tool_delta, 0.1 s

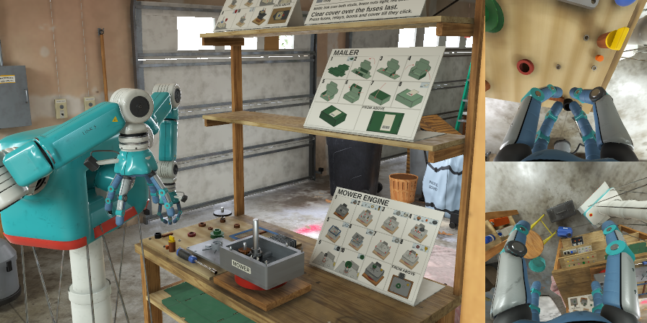R -220 307 981, 1 100 0, 32 -1 95, 126, tips 0 -73 123, 72 0 123, 0 72 123, -72 0 123. L -305 652 1910, 1 100 0, 13 -1 -99, 19, tips 0 16 122, 17 0 123, 0 -16 123, -16 0 123. Base. Camera 751, 0 21 98, 100 2 0

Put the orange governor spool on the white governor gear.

R501500500i500500500r500500500 L489556504500499509501t500499500i500500500m500500500r500500500 B500500500
